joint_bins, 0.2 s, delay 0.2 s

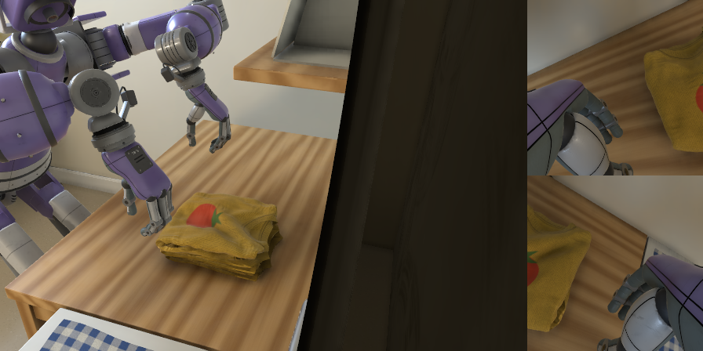R joints 128 58 -83 110 79 -86 55, 519 -215 163, -26 3 -97, 97 -4 -26, 32, tips 15 23 124, 21 71 125, 4 70 125, -12 71 121. L joints 143 37 -99 119 84 -90 105, 467 81 163, -23 -12 -97, -89 -38 26, 32, tips 15 -23 124, 21 -70 125, 4 -71 125, -12 -71 122. Torso joints 324. Base. Camera 933 -708 592, -32 81 -49, 92 38 3

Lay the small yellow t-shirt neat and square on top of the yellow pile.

126 119 127 112 130 121 144 85 128 128 128 128 128 128 128 128 128 128 128 128 123 127 128 115 134 126 140 86 128 128 128 128 128 128 128 128 128 128 128 128 128 128 128 128
